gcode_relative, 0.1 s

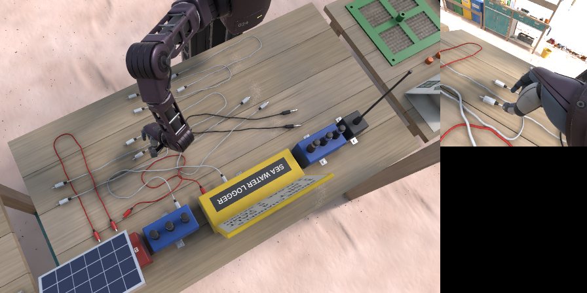R 283 -479 62, 2 -38 -93, -100 -6 0, 15, tips 13 20 104, 12 58 105, 5 37 62, -8 34 55, -18 33 50. Base. Camera 711 -523 1231, -24 20 -95, 50 87 6

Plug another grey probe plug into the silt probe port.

G91 G1 X0.3 Y-2.1 Z-2.3 A0.0 B-0.1 C0.2 S13.4
M100 (thumb) -0.4 2.6 -0.2
